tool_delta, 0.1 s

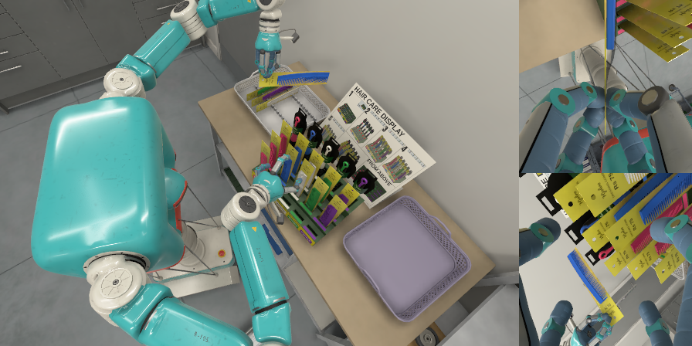R 89 634 331, 53 48 71, -84 16 52, 88, tips 0 -50 123, 50 0 123, 0 51 123, -50 0 123. L 45 588 676, -1 93 -38, 88 -18 -45, 0, tips 0 6 121, 6 0 122, 0 -6 122, -6 0 122. Base. Camera 981, 3 89 46, 100 -4 0

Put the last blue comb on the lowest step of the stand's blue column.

R479472479493508544501t500500500i501500500m500500500r500500500 L443529488494490509500t500482487i473500478m500528478r529500477 B500500500
